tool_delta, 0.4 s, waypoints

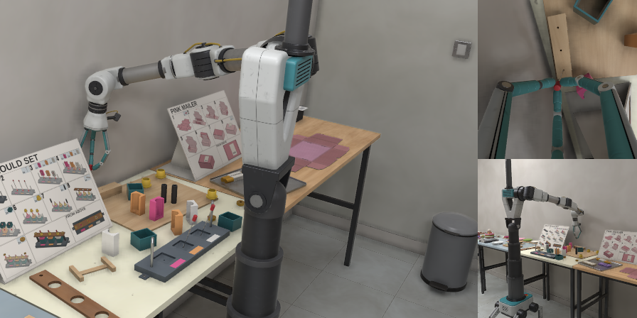R -435 767 1860, -12 99 7, 26 10 -96, 11, tips 0 -11 199, 10 6 199, -11 6 199. Base. Camera 1705, 3 35 94, 100 -9 0

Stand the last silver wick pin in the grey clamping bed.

R498498486500500500489t500514495i483490493m516490493 B500500500
